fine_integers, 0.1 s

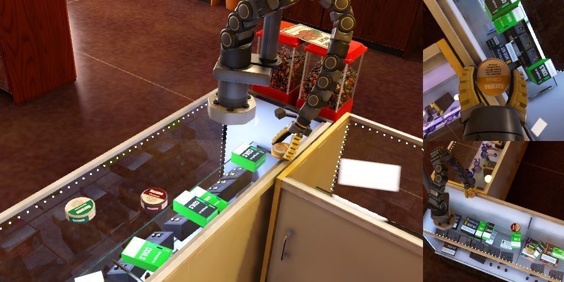R 199 187 21, 25 -43 -87, -87 -49 -1, 56. Camera 1314 172 787, -81 -15 -57, -20 98 4
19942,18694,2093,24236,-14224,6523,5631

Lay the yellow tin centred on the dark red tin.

20156,18665,2487,24278,-14177,6534,4963
